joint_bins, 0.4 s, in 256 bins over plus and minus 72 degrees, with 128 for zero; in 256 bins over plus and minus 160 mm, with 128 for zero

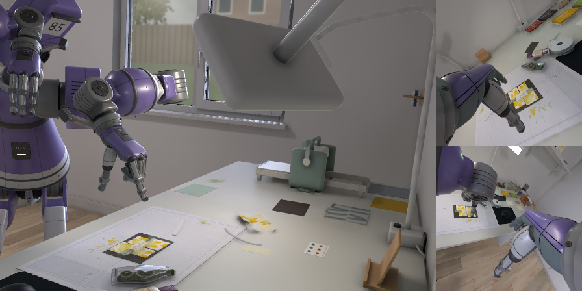R joints 156 12 -79 113 -93 102 -79, 414 71 275, 0 0 -100, 100 0 0, 96, tips 15 -12 123, 21 106 124, 4 106 125, -13 107 122. L joints -35 128 72 109 64 -90 100, 576 265 118, -1 0 -100, -72 -69 0, 71, tips 15 13 123, 15 -104 124, 6 -43 74, -10 -40 66. Torso joints 262. Camera 1402 173 364, -93 34 -16, 33 94 6

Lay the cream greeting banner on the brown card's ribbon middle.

done
